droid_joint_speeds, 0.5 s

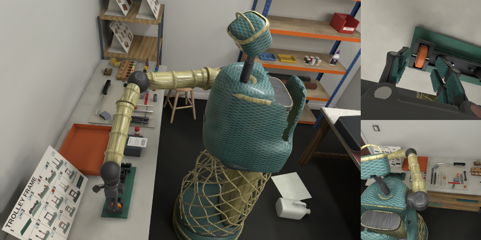R joints 95 -14 68 76 101 69 87, 619 388 104, -1 0 -100, 1 -100 0, 58. Torso joints 708. Base. Camera 399 1040 1223, -5 -75 -65, -99 -2 10

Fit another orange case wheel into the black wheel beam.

[0.03, 0.01, 0.02, 0.01, 0.01, 0.02, 0.00, 0.48, 0.000, 0.000, 0.000, 0.000]
